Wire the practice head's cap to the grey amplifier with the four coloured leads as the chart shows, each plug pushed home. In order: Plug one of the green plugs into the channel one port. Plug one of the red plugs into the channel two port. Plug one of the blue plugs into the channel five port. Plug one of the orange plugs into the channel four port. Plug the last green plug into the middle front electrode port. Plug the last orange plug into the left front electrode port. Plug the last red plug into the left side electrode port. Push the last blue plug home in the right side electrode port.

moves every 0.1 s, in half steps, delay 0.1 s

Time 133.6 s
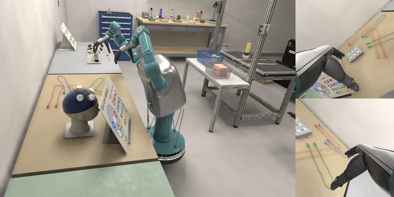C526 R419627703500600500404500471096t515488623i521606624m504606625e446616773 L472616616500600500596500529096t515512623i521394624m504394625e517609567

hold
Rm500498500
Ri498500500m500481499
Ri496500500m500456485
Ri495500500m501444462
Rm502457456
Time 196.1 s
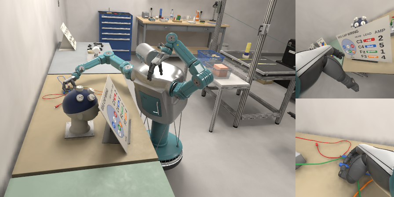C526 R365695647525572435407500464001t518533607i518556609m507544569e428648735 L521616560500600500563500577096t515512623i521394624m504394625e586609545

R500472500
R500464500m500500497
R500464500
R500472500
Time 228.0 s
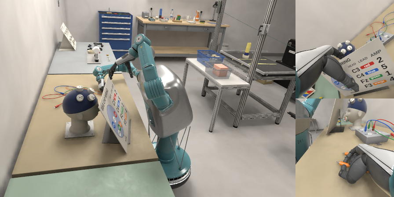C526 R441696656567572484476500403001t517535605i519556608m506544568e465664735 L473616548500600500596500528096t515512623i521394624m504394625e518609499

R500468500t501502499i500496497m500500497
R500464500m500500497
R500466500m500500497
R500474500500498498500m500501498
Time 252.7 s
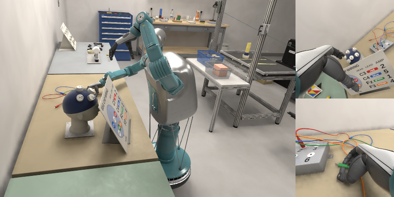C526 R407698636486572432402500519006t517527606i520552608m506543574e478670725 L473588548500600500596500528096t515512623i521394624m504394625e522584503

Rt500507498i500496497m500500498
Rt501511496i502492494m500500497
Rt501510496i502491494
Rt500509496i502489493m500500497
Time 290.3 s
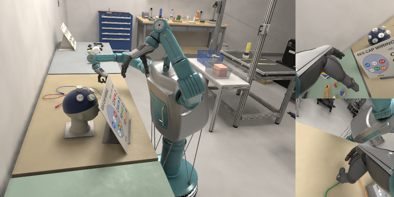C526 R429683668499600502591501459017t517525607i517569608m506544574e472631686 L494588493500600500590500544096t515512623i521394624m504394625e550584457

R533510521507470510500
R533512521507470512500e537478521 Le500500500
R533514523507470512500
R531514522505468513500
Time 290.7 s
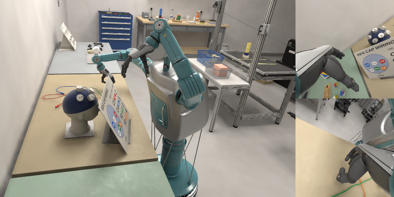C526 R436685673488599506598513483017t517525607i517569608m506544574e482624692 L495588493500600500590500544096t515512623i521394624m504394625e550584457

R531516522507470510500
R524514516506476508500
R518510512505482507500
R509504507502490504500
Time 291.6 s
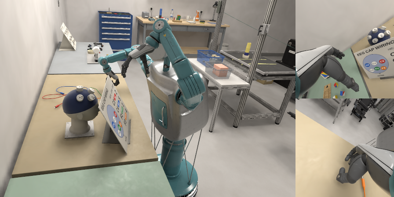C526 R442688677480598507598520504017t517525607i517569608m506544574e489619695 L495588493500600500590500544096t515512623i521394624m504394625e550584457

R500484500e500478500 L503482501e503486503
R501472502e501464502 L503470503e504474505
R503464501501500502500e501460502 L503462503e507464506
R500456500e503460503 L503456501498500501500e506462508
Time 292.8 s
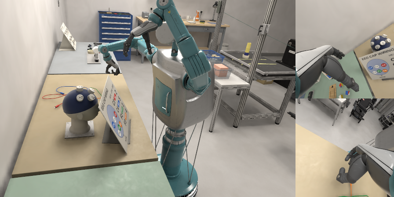C526 R442663677479597507598521504017t517525607i517569608m506544574e490598696 L496563493499600500590501544096t515512623i521394624m504394625e553562462

R500460500e501470502 L500462500e504464505
R500458500e503466501 L500456500e505460507
R500458500e501466502 L500456500e505460507
R500456500e501466502 L497456499e503460507
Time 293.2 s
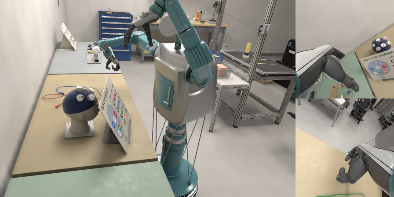C526 R442654677479598507598521504017t517525607i517569608m506544574e490591696 L496554493499600500590501544096t515512623i521394624m504394625e554554463

R499456498e500466500 L497458499e502462506
R500456500e500466500 L500456500e503460507
R500458500e500468500 L500460500e504462505
R500460500e500468500 L497460499e502462506
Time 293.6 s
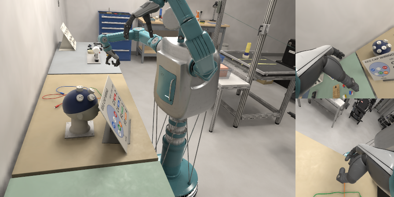C526 R442645677479598507598521504017t517525607i517569608m506544574e490583696 L495545493499600500590501544096t515512623i521394624m504394625e554545465

R498460501e500468500 L497460499502500499500e502462506
R500462500e499470498 L497462499e502464506
R499468498499500498500e499472498 L497470499e503468501
R500480500e499478498 L497480499e504476498
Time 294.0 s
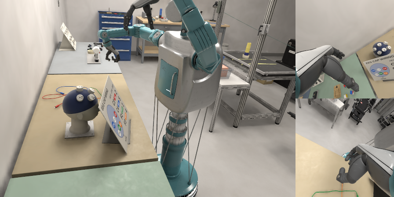C526 R442636677479598507598520504017t517525607i517569608m506544574e490577696 L495537493500600500590500544096t515512623i521394624m504394625e555537465

R500492500
L499498498
hold
hold
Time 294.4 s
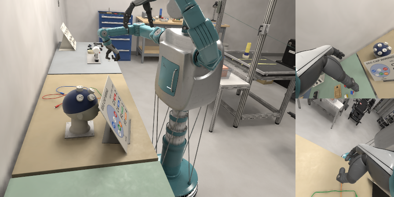C526 R442636677480598507598520504017t517525607i517569608m506544574e490576696 L494536493500600500590500544096t515512623i521394624m504394625e555536465

L501498502
hold
B502501506
B506504521
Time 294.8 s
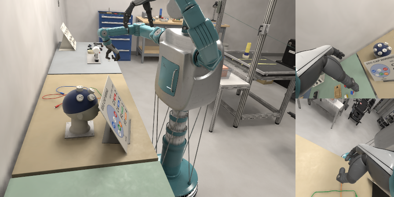C526 R441636676480598506598520504017t517525607i517569608m506544574e489576695 L495536492500600500589500545096t515512623i521394624m504394625e556536465

B510506539
B513508552
B515509559
B516510561
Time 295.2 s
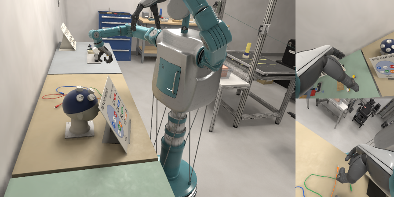C526 R425636650479598503596520519017t517525607i517569608m506544574e470576676 L506536476500600500582500558096t515512623i521394624m504394625e570536459

B515509555
B512507544
B507504528
hold
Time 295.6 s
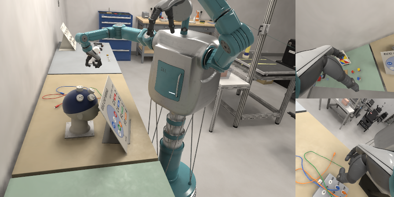C526 R414635623479598501593520532017t517525607i517569608m506544574e455576656 L518536463500600501573500568096t515512623i521394624m504394625e584536455

hold
hold
hold
hold
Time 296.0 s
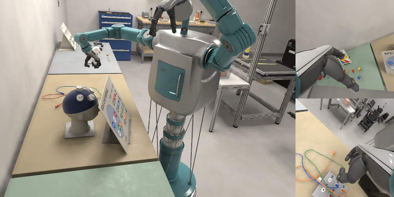C526 R415636624479598500593520532017t517525607i517569608m506544574e455576657 L518536464500600500573500568096t515512623i521394624m504394625e584536455

hold
hold
R505504506500492504500
R511510513503484508500
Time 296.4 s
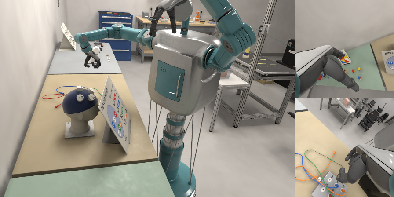C526 R415636625477597500592521534017t517525607i517569608m506544574e456575657 L518536464500600500573500568096t515512623i521394624m504394625e584536455

R518514518503476510500
R520516522503472512500
R520516522503470514500
R522518520503468514500
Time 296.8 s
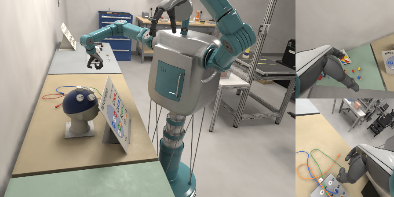C526 R418639629469595498581528552017t517525607i517569608m506544574e461567662 L518536464500600500573500568096t515512623i521394624m504394625e584536455

R522518518503468514500
R522518516503470514500
R520520514505470514500
R519520512506470515500
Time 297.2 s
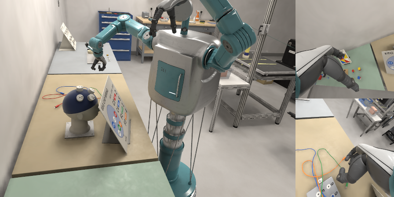C526 R422643632461592493565533568017t517525607i517569608m506544574e465562664 L518536464500600500573500568096t515512623i521394624m504394625e584536455

R519520510504470516500
R519520510505470514500
R519522508505468514500
R519524506505468514500
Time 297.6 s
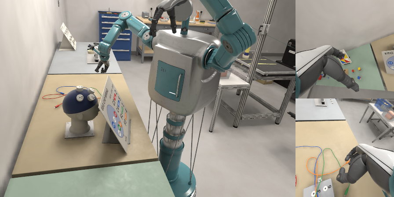C526 R427648634453587486541536584017t517525607i517569608m506544574e469555666 L518536464500600500573500568096t515512623i521394624m504394625e584536455

R519522504505470514500
R518522502505470514500
R518524498505470514500
R516526496505470514500
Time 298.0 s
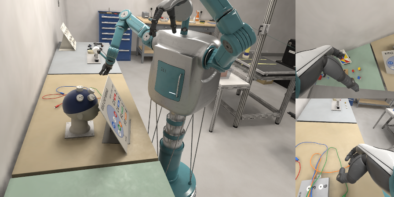C526 R430652634449583479520535592017t517525607i517569608m506544574e469554666 L518536464500600500573500568096t515512623i521394624m504394625e584536455

R515526494505470514500
R515526492505468514500
R515526490505468514500
R515526488507470513500
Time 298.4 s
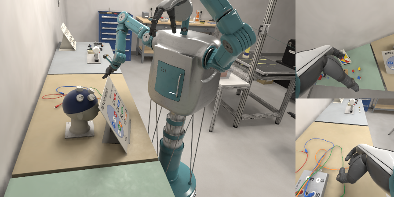C526 R434658632447579469491531595017t517525607i517569608m506544574e466559664 L518536464500600500573500568096t515512623i521394624m504394625e584536455

R514528484507470513500
R514528482505470514500
R514530480505470514500
R514530478507470513500
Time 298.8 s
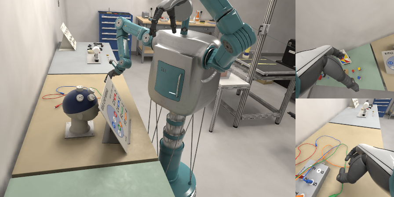C526 R436663628447576462471526592017t517525607i517569608m506544574e463565664 L518536464500600500573500568096t515512623i521394624m504394625e584536455

R511530475507470513500
R511530473507470513500
R513532468507470511500
R513534467507470511500
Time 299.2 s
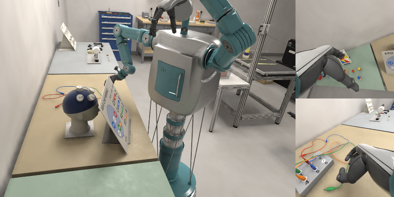C526 R439671621450573454446515583017t517525607i517569608m506544574e460579662 L518536464500600500573500568096t515512623i521394624m504394625e584536455

R512534465505472512500
R512536463505472510500
R512538461507472509500
R514538458507474509500
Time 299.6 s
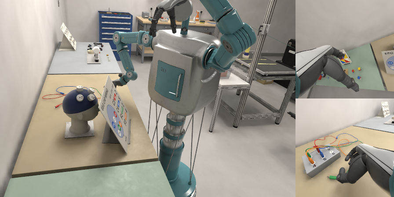C526 R442678614454572447430508571017t517525607i517569608m506544574e460588660 L518536464500600500573500568096t515512623i521394624m504394625e584536455

R514538456507476507500
R514538458507478507500e500548478
R511528473502486504500e498534480
R507516489
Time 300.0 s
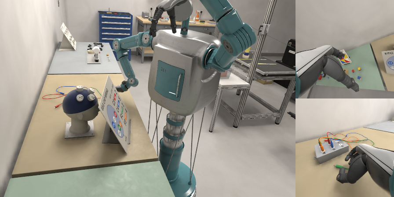C526 R445686605460572443419500558017t517525607i517569608m506544574e460601655 L518536464500600500573500568096t515512623i521394624m504394625e584536455

R504506498
R502502500500500500500
hold
hold
hold
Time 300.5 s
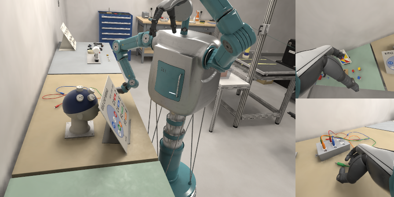C526 R445687604460572443418500558017t517525607i517569608m506544574e460601655 L518536464500600500573500568096t515512623i521394624m504394625e584536455

R476504499500502500500
R453510495
R453528493502504500500
R465544496502504500500
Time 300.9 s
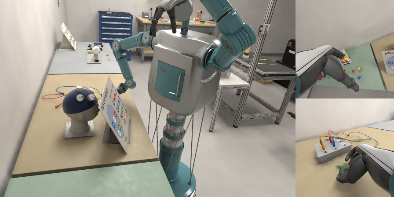C526 R439689604459572444419500559017t517525607i517569608m506544574e459601654 L518536464500600500573500568096t515512623i521394624m504394625e584536455

R480542498
R492530501
R500520500
R502512500
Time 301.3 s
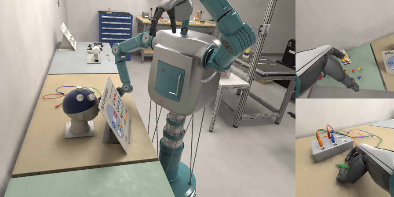C526 R436697603458572444420500560017t517525607i517569608m506544574e460607651 L518536464500600500573500568096t515512623i521394624m504394625e584536455

R500506500
hold
hold
Rt499500500i500501500
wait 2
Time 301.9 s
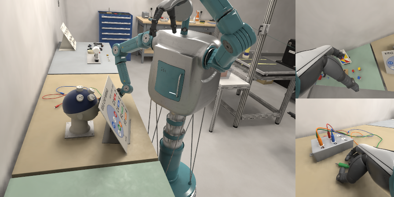C526 R436698603458572445420500560016t518525606i517569607m506544574e460607651 L518536464500600500573500568096t515512623i521394624m504394625e584536455

Rt500505500i500496500
hold
hold
Ri500496501
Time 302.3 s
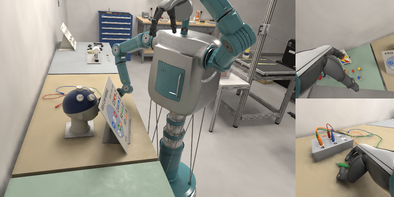C526 R436698603458572445420500560012t518528606i518567607m506544574e460607651 L518536464500600500573500568096t515512623i521394624m504394625e584536455

Ri500496501
Rt499502500i500496501
Rt499503500i500495500
Rt500503500i501495500
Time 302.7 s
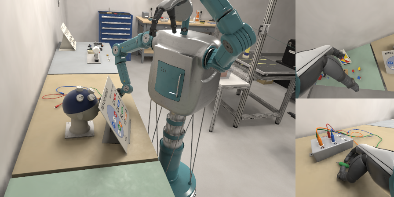C526 R435698603458572445420499560008t518530606i518562608m506544574e460607651 L518536464500600500573500568096t515512623i521394624m504394625e584536455

Rt500503500i501495500
Rt500503500i501496500
Rt499499500i499500500
Rt499502499i500498499m500500499
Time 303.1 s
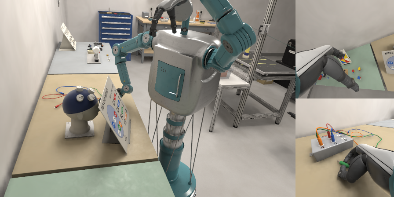C526 R436698603458572445420500560003t519532606i519558608m506544574e460607651 L518536464500600500573500568096t515512623i521394624m504394625e584536455

Rt500505497i501494497m500500497
Rt500509496i501492496
Rt500508496m500500497
R500500502t500509496i501491496m500500497
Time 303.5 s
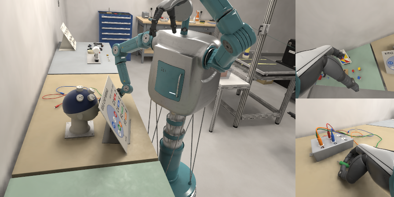C526 R435698603458572445420500560002t518534606i519557607m506544571e460607651 L518536464500600500573500568096t515512623i521394624m504394625e584536455

R500494502m500500497
R500488502m500500497
R500480500t501506498i502493496m500500497
R500474498t501503499i501495497m500500497
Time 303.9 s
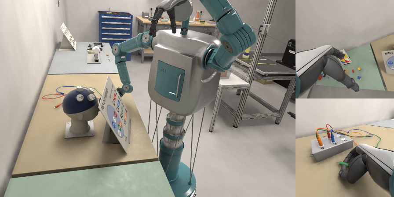C526 R436696604458572445420500560001t517535605i518556608m506545568e460605652 L518536464500600500573500568096t515512623i521394624m504394625e584536455

R500468498t501502500i501496498m500500497
R500462500m500500497
R500466500m500500497
R500476500
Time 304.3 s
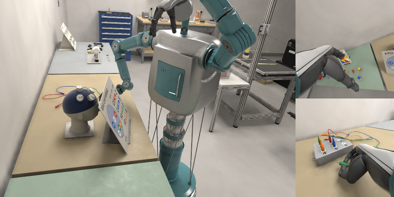C526 R436690603459572445420500560001t518534606i519557608m506545565e459601654 L518536464500600500573500568096t515512623i521394624m504394625e584536455

R500486500
R500494500
hold
hold
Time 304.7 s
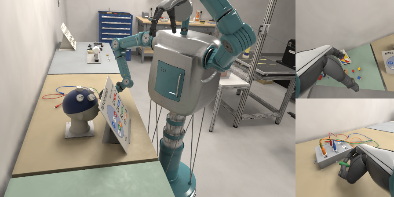C526 R436686603458572445420500560001t518534606i519557608m506545563e459598655 L518536464500600500573500568096t515512623i521394624m504394625e584536455

R500494500
R498484502500502498500
R491468511493502493500
R486454518486502485500
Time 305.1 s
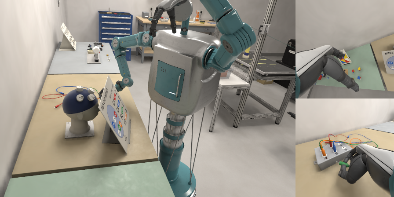C526 R435683604460572444421503561001t518534606i519557608m506545563e458594656 L518536464500600500573500568096t515512623i521394624m504394625e584536455

R480450522480504482500
R478450520478504480500
R478454516476504478500t501504498i501495497
R479456512474504479500t501503498i501496497
